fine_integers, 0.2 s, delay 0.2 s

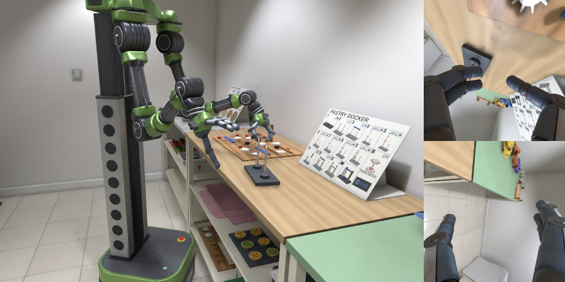R 533 -537 227, 74 -50 -45, 37 -25 89, 126, tips 0 -75 146, 12 74 147, -12 74 147. L 619 11 105, 14 -60 -78, 80 53 -26, 34, tips 0 26 130, 12 -25 131, -12 -25 131. Base. Camera 691 -1395 482, -22 94 -26, 97 23 1
53291,-53702,22664,18524,9787,5977,12610,0,-7488,14558,1151,7367,14673,-1151,7366,14673,61908,1115,10497,11464,23695,-7115,3402,0,2642,12999,1151,-2477,13064,-1151,-2464,13075,0,0,0

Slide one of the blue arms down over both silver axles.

53305,-53716,22651,18532,9780,5989,12610,0,-7483,14560,1152,7360,14675,-1151,7360,14675,61482,9403,7474,13634,25901,-3514,3404,0,2663,13007,1152,-2520,13004,-1152,-2437,13064,6,9,2
